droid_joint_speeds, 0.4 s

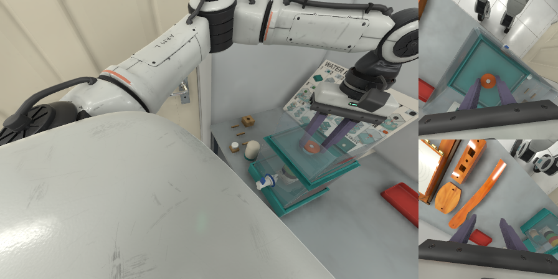R joints 111 64 -100 110 96 -85 29, 469 -298 258, 20 6 -98, -28 96 0, 67. L joints 105 25 -99 83 104 -90 89, 507 111 241, -1 0 -100, -52 85 1, 41. Torso joints 383. Base. Head 54 49. Camera 116 63 569, 38 53 -75, 81 -58 0

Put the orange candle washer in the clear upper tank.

[0.00, 0.00, 0.00, 0.00, 0.00, 0.00, 0.00, 0.47, -0.03, 0.01, -0.04, 0.03, -0.02, 0.06, 0.01, 0.76, -0.001, 0.000, 0.000, 0.000, 0.00, 0.00]
